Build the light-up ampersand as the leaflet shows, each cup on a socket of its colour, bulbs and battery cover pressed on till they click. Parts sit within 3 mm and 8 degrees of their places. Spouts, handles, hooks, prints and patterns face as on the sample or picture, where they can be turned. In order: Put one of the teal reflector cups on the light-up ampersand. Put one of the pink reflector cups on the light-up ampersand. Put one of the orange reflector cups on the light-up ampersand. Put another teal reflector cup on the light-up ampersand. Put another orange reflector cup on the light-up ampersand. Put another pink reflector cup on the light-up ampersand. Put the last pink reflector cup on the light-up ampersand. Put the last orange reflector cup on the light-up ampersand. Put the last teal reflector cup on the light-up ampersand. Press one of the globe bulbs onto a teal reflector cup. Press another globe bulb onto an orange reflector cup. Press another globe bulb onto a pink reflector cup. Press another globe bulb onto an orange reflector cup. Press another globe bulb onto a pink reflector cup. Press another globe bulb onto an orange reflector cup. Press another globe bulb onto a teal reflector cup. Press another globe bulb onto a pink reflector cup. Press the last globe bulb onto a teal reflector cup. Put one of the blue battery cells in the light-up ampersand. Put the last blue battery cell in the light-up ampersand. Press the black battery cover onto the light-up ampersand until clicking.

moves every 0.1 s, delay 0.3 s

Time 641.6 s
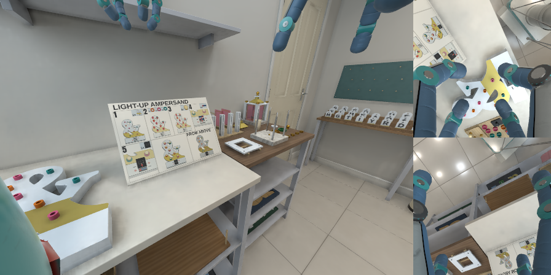C522 R534489286499600500423500564126t500427623i572500623m500572623r428500623e585460244 L466474326500600499577499436049t500532623i531500623m500469623r469500623e395446320 E540522

B494448438
L500499499 B494446444
B493443451
B493441451
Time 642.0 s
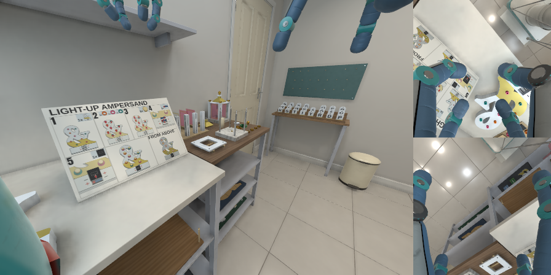C522 R533489286499600500423500564126t500427623i572500623m500572623r428500623e585460243 L466473326500600499577499436049t500532623i531500623m500469623r469500623e395446321 E540522

B493441435
B495440432
L504499501500500501500 B498439441
B500439449
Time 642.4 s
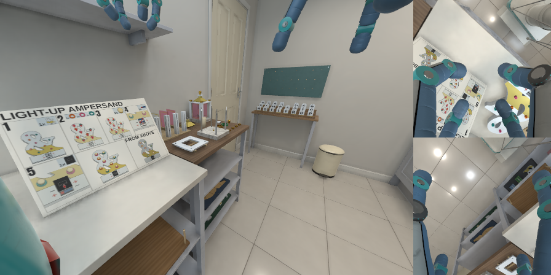C522 R533489286500600500423500564126t500427623i572500623m500572623r428500623e586460244 L466474326501600499577499436049t500532623i531500623m500469623r469500623e396446321 E540522

B503437466
B504435479
B505434489
L499499500 B505433501
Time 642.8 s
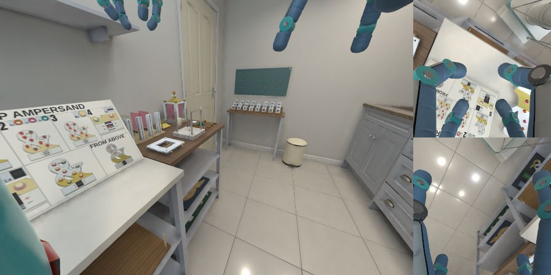C522 R533489286499600500423500564126t500427623i572500623m500572623r428500623e585459241 L466473326500600499577500436049t500532623i531500623m500469623r469500623e397446323 E540522

hold
B499433504
R498498498 B489434503
B478436491
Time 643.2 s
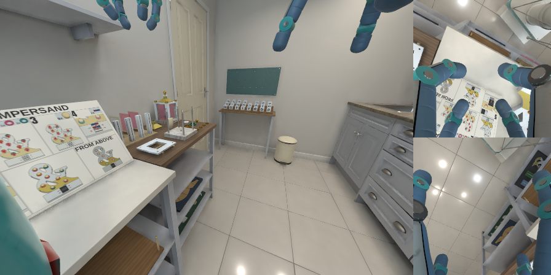C522 R533489286499600500423500564126t500427623i572500623m500572623r428500623e585459240 L466473326500600499577500436049t500532623i531500623m500469623r469500623e398446324 E540522

B470437491
B462438497
B454439502
B448441504
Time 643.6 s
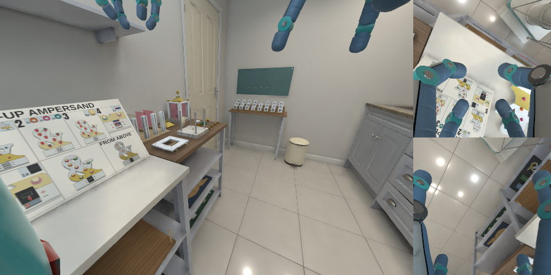C522 R533489285499600500423500564126t500427623i572500623m500572623r428500623e586459242 L466473326500600499577499436050t500532623i531500623m500469623r469500623e399446325 E540522

L498498498 B442443506
B437445509
B435447511
B433449512
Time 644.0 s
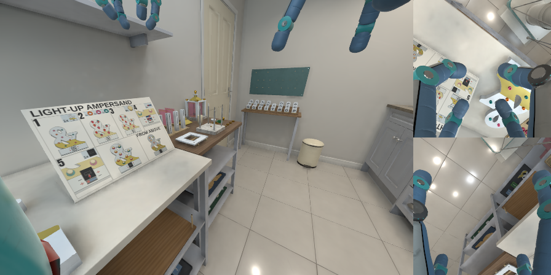C522 R533489285499600500423500564126t500427623i572500623m500572623r428500623e588459243 L466473326500600499577499436050t500532623i531500623m500469623r469500623e401446327 E540522

L499499499500499500500 B432451512
L499499499 B435454510
B438456510
B443457509
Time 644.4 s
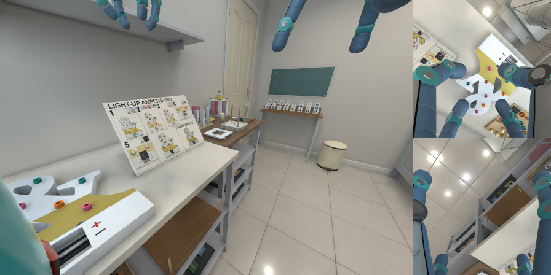C522 R533489286500600500423500564126t500427623i572500623m500572623r428500623e588460243 L466473326500600499577499436050t500532623i531500623m500469623r469500623e402446328 E540522

B448458506
B455460503
R501499501 B462461499
B470462495
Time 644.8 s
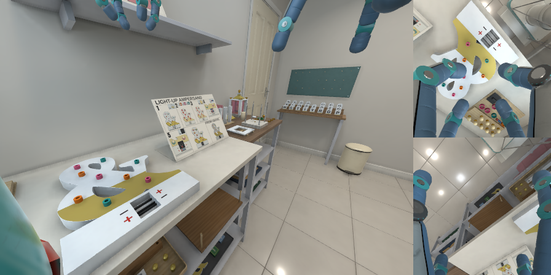C522 R533489286500600500423500564126t500427623i572500623m500572623r428500623e588460243 L466474326500600499577499436050t500532623i531500623m500469623r469500623e401446327 E540522

B479462490
L502499501 B487463486
hold
hold
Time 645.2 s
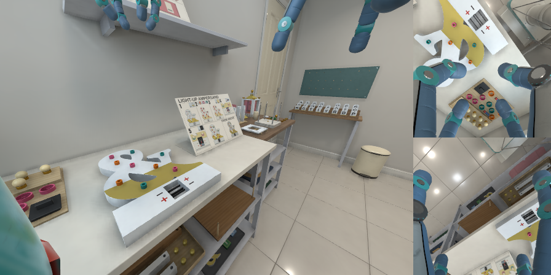C522 R533489286500600500423500564126t500427623i572500623m500572623r428500623e586460242 L466473326500600499577499436050t500532623i531500623m500469623r469500623e399446325 E540522

hold
hold
hold
hold
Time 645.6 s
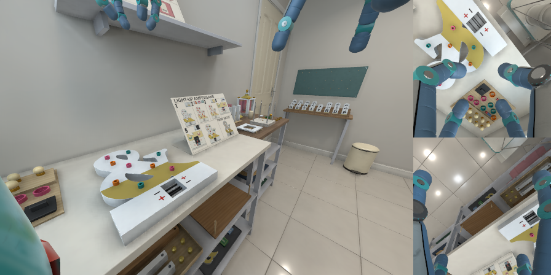C522 R533489286499600500423500564126t500427623i572500623m500572623r428500623e585459241 L466473326500600499577500436050t500532623i531500623m500469623r469500623e397446323 E540522

hold
L500499500
hold
hold
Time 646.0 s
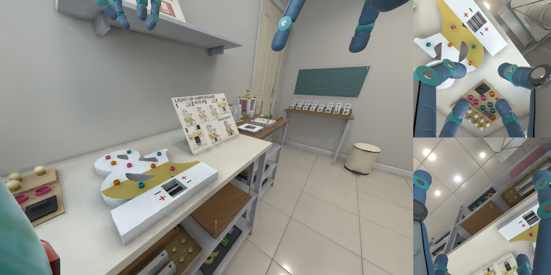C522 R533489286499600500423500564126t500427623i572500623m500572623r428500623e585459241 L466473326500600499577500436050t500532623i531500623m500469623r469500623e398446323 E540522

B500500500 E507507
E523526
E541545
R500499498 L501499499 E546551
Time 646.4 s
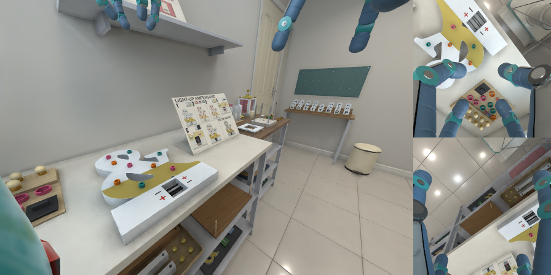C522 R533489286500600500423500564126t500427623i572500623m500572623r428500623e585459241 L466473326500600499577500436050t500532623i531500623m500469623r469500623e398446324 E540522

R499498496 E534538
hold
hold
R499499501 L499499500
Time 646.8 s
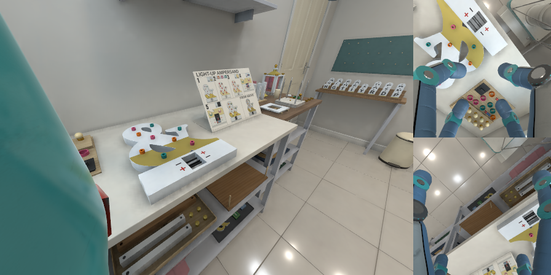C531 R542485280500600500433500575126t500427623i572500623m500572623r428500623e587455228 L482469331500600499567500425050t500532623i531500623m500469623r469500623e414442338 E549532

L498498499
hold
L498498499
R499499500
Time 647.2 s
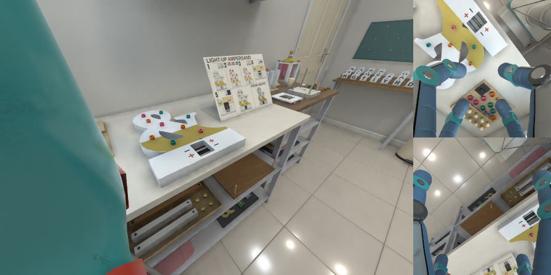C534 R544484279499600500437500577126t500427623i572500623m500572623r428500623e587454225 L486468332500600499564500423050t500532623i531500623m500469623r469500623e419441342 E552534

hold
L500500500
L501502500
L503503501
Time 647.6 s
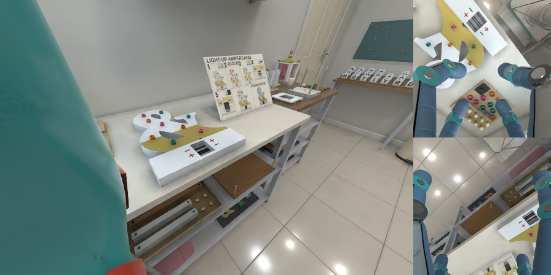C534 R544484279499600500437500577126t500427623i572500623m500572623r428500623e587454225 L486468332500600499564499423050t500532623i531500623m500469623r469500623e419441342 E552534

L504504501e505505504
L505505501e505507505
L505507502e507508505
L506508502500499500500e508510506
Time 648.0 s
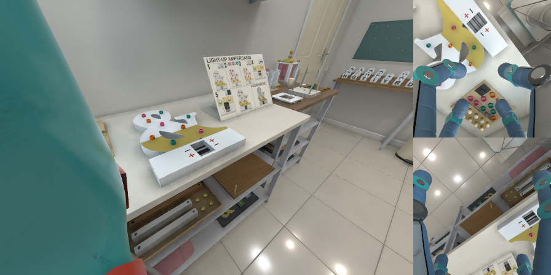C534 R544484279500600500437500577126t500427623i572500623m500572623r428500623e587454225 L487469332500600499563499423050t500532623i531500623m500469623r469500623e419441343 E552534

L507509502e508511507
L508511503500499499500e508513507
L508513503499498499500e507516507
L508514503498498498500e507517506
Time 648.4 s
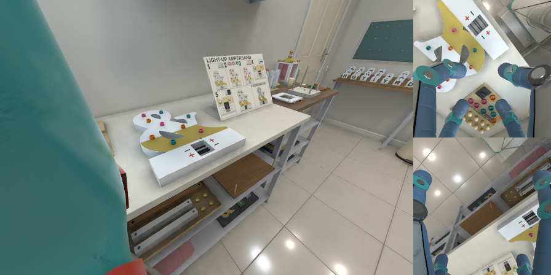C534 R544484279499600500437500577126t500427623i572500623m500572623r428500623e587454225 L490473333500600499564499423050t500532623i531500623m500469623r469500623e422445345 E552534

L509515503498498498500e507520507
L508517503498497498500e507524507
L507519504497496497500e504528506
L506520504496495496500e502529504
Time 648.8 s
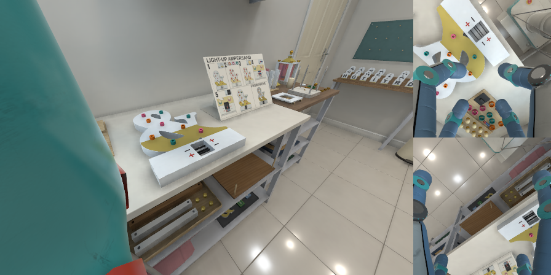C534 R544484279499600500437500577126t500427623i572500623m500572623r428500623e587454225 L493479335502600497566496425050t500532623i531500623m500469623r469500623e425451348 E552534

L505521505495494496500e500532503
Re500500500 L503522505495493496500e499534501
L500523506495491496500e496536499
L498524507494489496500e491535496
